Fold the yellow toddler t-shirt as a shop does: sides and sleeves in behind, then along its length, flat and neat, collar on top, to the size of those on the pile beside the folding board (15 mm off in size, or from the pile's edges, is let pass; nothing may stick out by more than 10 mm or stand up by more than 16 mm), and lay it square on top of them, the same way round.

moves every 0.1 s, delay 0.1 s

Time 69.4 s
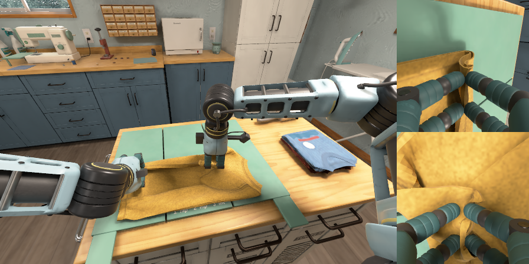C537 R515593336500599512501512401001t519491630i519508629m481509630r481492630e588529308 L459590324485568572486426566000t518509630i519494629m481494629r481509630e413510250

Rr500521489
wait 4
R500497498501500500500
R500495498502501500500
R500493497
R500493496502502500500
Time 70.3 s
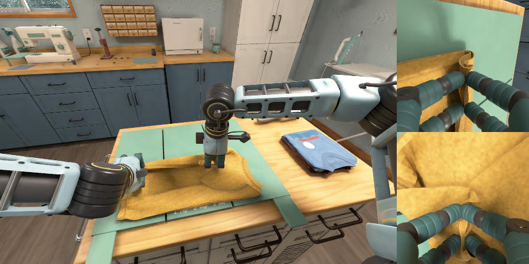C537 R515593335500599513501513401000t519494629i519504628m481508630r481492630e588529307 L459590324485568572486426566000t518509630i519494629m481494629r481509630e413510250

R500494495502502500500
R501494495502502500500
R501495494503502500500
R502496492504503499500
R502498490505504499500
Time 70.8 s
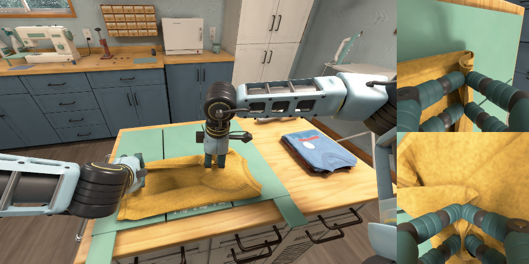C537 R515590334500599516498516401000t519494629i519504628m481508630r481492630e589528306 L459590324485568572486426566000t518509630i519494629m481494629r481509630e413510250

R502498488505505499500
R503498487505505500500
R503498487504505500500t500499502i500501503m500503501r500497501
R503499487504505500500t500500502 L500500498
R503499487504505499500t500501502
